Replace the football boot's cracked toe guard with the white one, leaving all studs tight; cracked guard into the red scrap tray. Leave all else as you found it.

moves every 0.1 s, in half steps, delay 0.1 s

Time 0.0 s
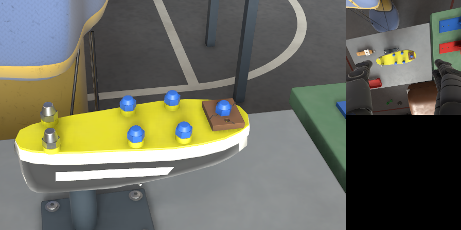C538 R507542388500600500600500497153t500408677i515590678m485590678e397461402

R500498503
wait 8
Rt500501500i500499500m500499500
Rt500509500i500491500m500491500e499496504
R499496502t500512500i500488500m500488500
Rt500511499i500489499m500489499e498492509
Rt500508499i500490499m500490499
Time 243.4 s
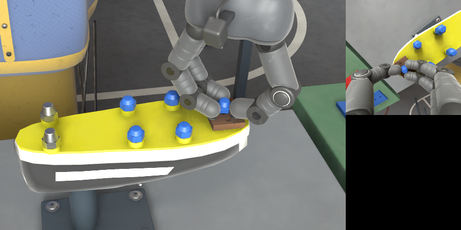C538 R521597381500600500411500545005t500485659i515512661m485512661e417464396

Rm500494500
R499498502500498500500t500502499i500498499m500499499
R500498503500496500500t500505498i500496499m500498498
R500500503500496500500i500496499
Rt500501499i500499499m500499499
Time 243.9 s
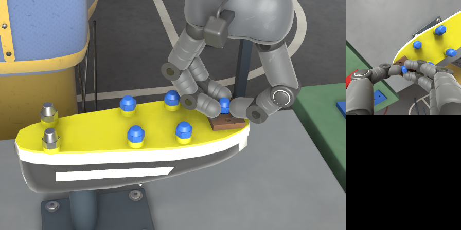C538 R521597381500600500410500544004t500485659i515511660m485511660e417464396

R499498502t500498500i500502500m500500501
Rt500496500i500504500m500502501
Rt500495500i500505500m500503500
Rt500495500i500505500m500505500
Rt500496500i500506500m500511500
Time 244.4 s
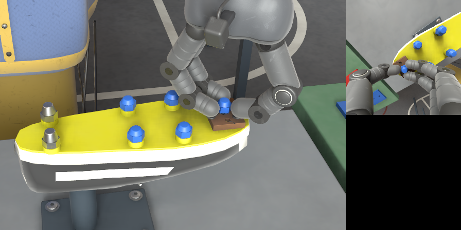C538 R521597381500600500410500543011t500480659i515515660m485513661e417463396

Rt500498500m500511499
Rm500509499
Rm500502500
Rm500498500
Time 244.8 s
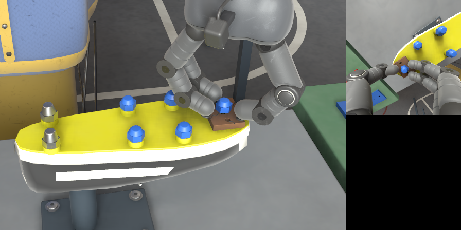C538 R521597381500600500410500543021t500478659i515520660m485523660e417463396

hold
R500498503498502499500
R500496503498504499500t500504500i500497500m500497500
R500496503500504500500t500505500i500495500m500495500
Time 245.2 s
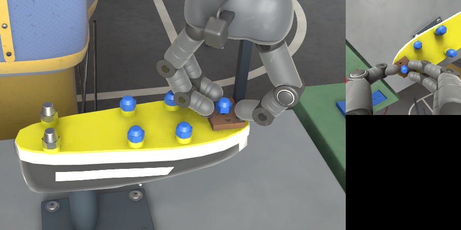C538 R521597381500600500410500544021t500478659i515520660m485521660e417463396

hold
Rt500504500i500495500m500495500
Rt500503500i500495500m500495500
R499498502t500503500i500495500m500495500
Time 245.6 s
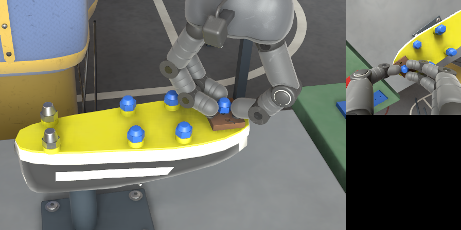C538 R521597381500600500411500545008t500484659i515514660m485515660e417464396

Rt500504500i500495500m500495500
Rt500499500i500501500m500495500
Rm500495500
R500498503500498500500t500501499i500498499m500499499
R500498503500496500500t500504498i500496498m500499498
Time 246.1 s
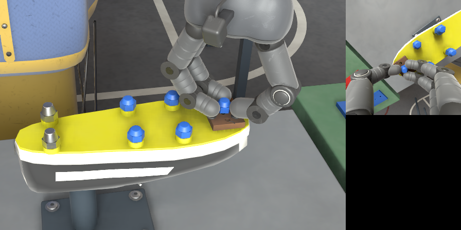C538 R521597381500600500411500545006t500483659i515513660m485511661e416464396

R500498500500496500500m500498498
Rt500501500i500499500m500499500
R499498502t500498501i500502501m500500501
Rt500496501i500504501m500502501
Rt500495500i500505500m500503500
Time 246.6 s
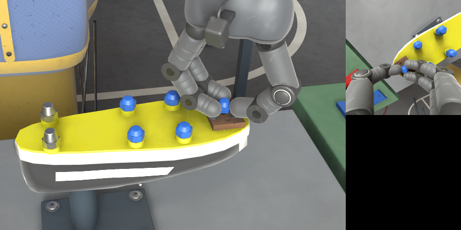C538 R521597381500600500410500543005t500484659i515512660m485512661e416463396

Rt500495500i500506500m500505500
Rt500496499i500506499m500510499
R500498503m500510499
Rm500505500
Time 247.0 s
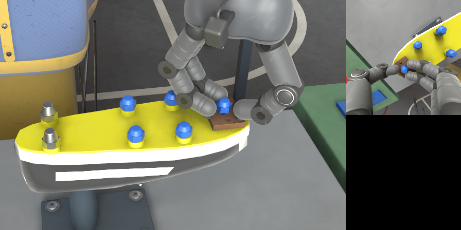C538 R521597381500600500410500543017t500479659i515518660m485517660e416463396

Ri500501500m500501500
Rm500498500
hold
R499498502500502500500t500501500m500499500
R500498503500504500500t500504500i500497500m500497500
R500498503t500505500i500495500m500495500
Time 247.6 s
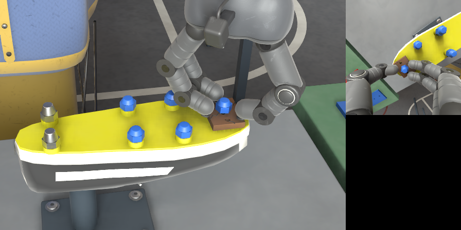C538 R521597381500600500410500544021t500477658i515520660m485521660e416464396

hold
Rt500504500i500495500m500495500
Ri500495500m500495500
Rt500503500i500495500m500495500
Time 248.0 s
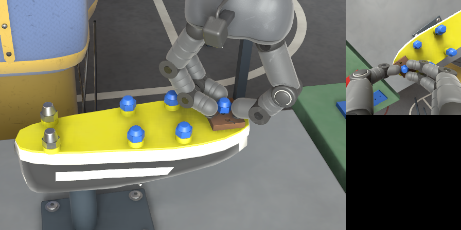C538 R521597381500600500411500545011t500483658i515515660m485516660e416464396

Rt500504500i500495500m500495500
Rt500499500i500501500m500495500
Rm500495500
Rt500502499i500498499m500499499
R500498503500498500500t500505498i500496498m500499498
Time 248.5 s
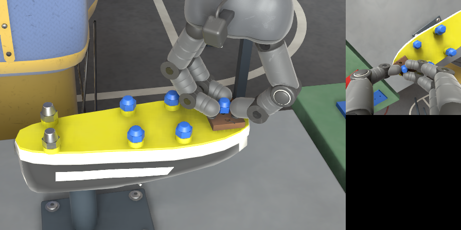C538 R521597381500600500411500545006t500484659i515513660m485510661e416464396

R500498500499496502500t500504499i500496499
Rt500500499i500499500m500499500
R500498503t500498500i500502500m500500501
Rt500496500i500504500m500501501
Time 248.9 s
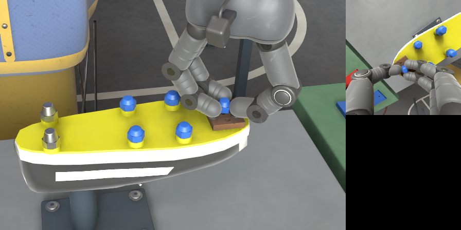C538 R521597381499600500410500543005t500484659i515512660m485511661e417463397

Rt500495500i500505500m500503500
Rt500495500i500505500m500504500
Rt500496500i500506500m500511499
R499498502t500498500i500504500
